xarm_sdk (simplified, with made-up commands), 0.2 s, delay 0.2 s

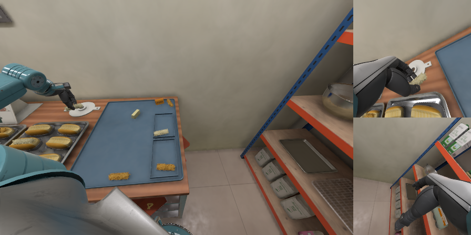R 482 -299 271, 0 0 -100, 100 0 0, 96, tips 15 -12 123, 21 106 124, 4 106 125. L 285 726 124, 0 -1 -100, -53 -85 0, 17, tips 15 -31 124, 21 -63 125, 4 -63 125. Base. Head 32 44. Camera 161 43 490, 61 38 -69, 52 -85 0
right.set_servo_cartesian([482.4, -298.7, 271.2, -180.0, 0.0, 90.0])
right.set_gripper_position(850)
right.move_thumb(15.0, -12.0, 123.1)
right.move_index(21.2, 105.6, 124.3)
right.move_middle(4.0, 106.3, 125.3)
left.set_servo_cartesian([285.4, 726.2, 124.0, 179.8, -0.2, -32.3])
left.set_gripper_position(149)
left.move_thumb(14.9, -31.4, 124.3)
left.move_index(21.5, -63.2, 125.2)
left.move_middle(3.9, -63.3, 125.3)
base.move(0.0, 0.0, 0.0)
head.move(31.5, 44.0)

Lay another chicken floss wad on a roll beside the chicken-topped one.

right.set_servo_cartesian([482.3, -299.0, 271.4, -180.0, 0.0, 90.0])
left.set_servo_cartesian([200.2, 783.5, 123.0, 179.9, 0.1, -42.8])
left.set_gripper_position(20)
left.move_thumb(15.1, -36.3, 122.8)
left.move_index(21.3, -60.3, 124.5)
left.move_middle(4.0, -61.3, 124.7)
base.move(-0.2, 0.0, 0.0)
head.move(31.4, 44.0)
